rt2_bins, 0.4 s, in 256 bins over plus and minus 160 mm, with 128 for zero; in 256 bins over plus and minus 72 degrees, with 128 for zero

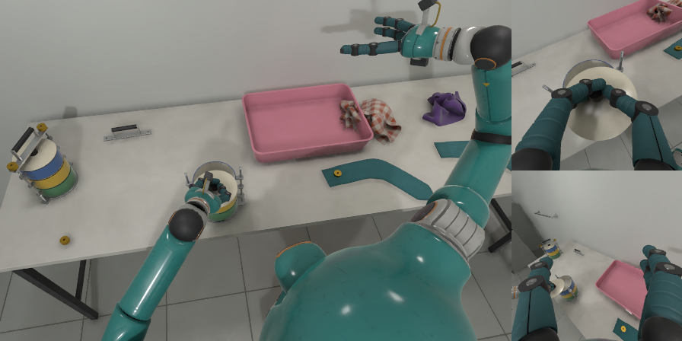R 386 -376 572, 93 21 -29, 20 -98 -9, 126, tips 0 -75 146, 12 74 147, -12 74 147. L 494 -17 209, 55 -62 -56, -81 -56 -19, 6, tips 0 16 145, 12 4 143, -12 -19 147. Base. Camera 16 219 987, 46 -37 -81, -62 -78 0

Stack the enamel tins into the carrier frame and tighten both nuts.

0 128 128 128 128 128 128 0 128 128 128 128 128 128 128 128 128 159 109 119 128 126 128 255 128 128 128 128 128 128 128 128 128 128 128 128
